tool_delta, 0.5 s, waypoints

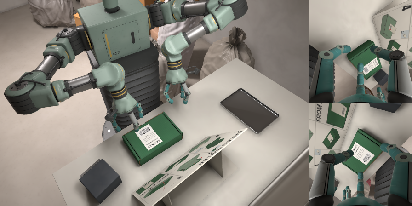R -126 751 494, 21 94 -27, -52 34 79, 85, tips 0 -28 147, 53 31 147, -53 31 147. L 72 784 649, 13 91 -40, 59 -40 -70, 56, tips 0 36 146, 31 -18 146, -32 -18 147. Base. Camera 937, -4 78 63, 100 5 0

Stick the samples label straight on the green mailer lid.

R504499492505500500501t500500500i500500500m500500499 L500500500500500500501t500500500i500500500m500500500 B500500500
